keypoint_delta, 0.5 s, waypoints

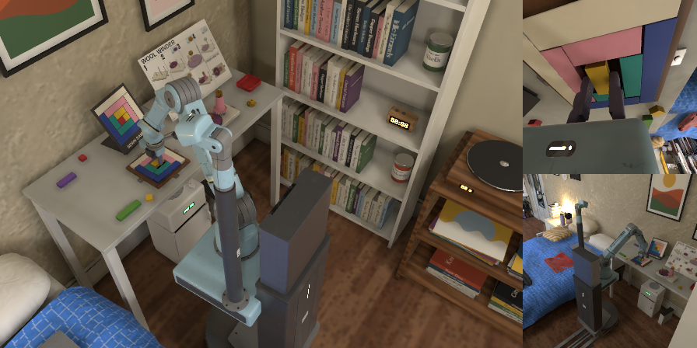R -420 1360 1329, 0 100 0, 80 0 -59, 24. Base. Camera 1393, -1 73 68, 100 1 0

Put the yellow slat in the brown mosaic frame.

R501506500517500486479500514 B500500500
